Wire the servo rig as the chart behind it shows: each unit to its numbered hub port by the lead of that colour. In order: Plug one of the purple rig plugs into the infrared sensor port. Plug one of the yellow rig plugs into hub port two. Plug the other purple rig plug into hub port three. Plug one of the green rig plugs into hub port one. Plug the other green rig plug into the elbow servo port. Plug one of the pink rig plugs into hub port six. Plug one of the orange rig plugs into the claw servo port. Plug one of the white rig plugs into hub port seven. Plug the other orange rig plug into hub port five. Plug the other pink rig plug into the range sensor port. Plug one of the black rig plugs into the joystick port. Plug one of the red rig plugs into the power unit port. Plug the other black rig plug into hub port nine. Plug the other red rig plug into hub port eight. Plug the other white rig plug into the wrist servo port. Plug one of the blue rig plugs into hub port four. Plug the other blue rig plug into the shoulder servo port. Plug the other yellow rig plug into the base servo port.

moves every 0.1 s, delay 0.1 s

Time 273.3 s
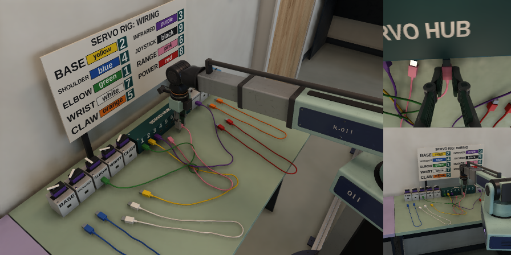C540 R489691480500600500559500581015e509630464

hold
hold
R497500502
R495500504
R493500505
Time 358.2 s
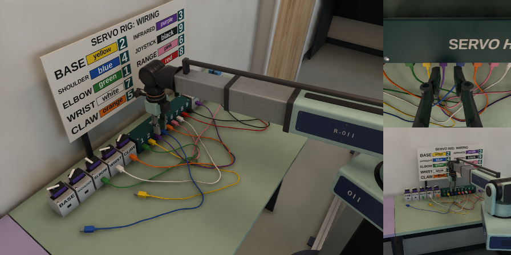C540 R470682461504600497555500584023e489623450

R470501441500488501500
R470501441500488501500
R470501441500487501500
R470501442500487501500
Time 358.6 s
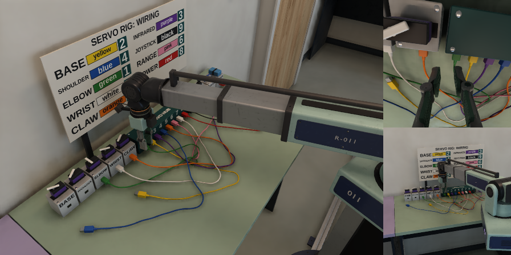C540 R459682441504600498543500590023e480623432

R470501442500487501500
R470501442500487501500
R470501441500487501500
R471501441500487502500
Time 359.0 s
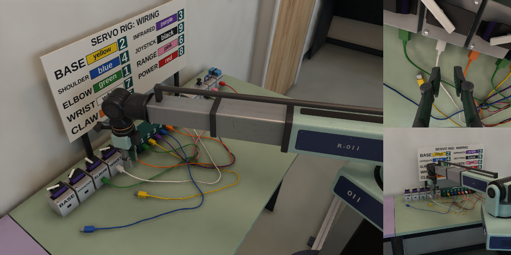C540 R450682423503600499530500596023e471623413

R470501441500487502500
R470501442500487501500
R470502442500488501500
R470502441499489501500
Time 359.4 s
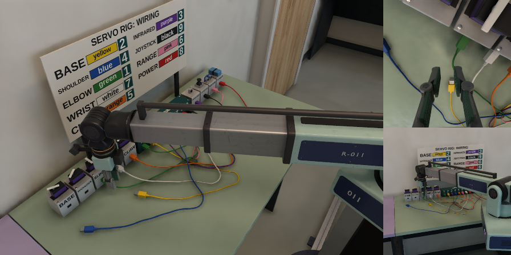C540 R438682399501600500512500599023e462624395

R470501441499489501500
R472501445500490501500
R476501453500492501500
R483501466500495501500
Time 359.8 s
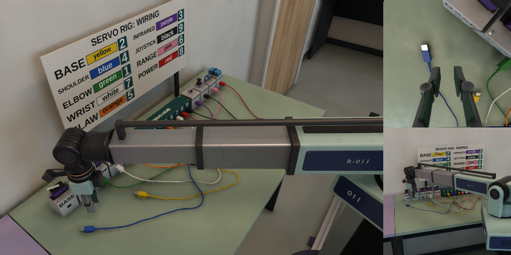C540 R427683379501600500498500600023e452624377

R491500481
hold
hold
hold
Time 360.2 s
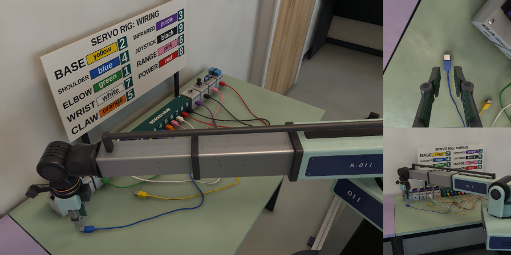C540 R423683370500600500494500600023e448624369

hold
R503509501500500500505
R507518501
R508527502
R507528501
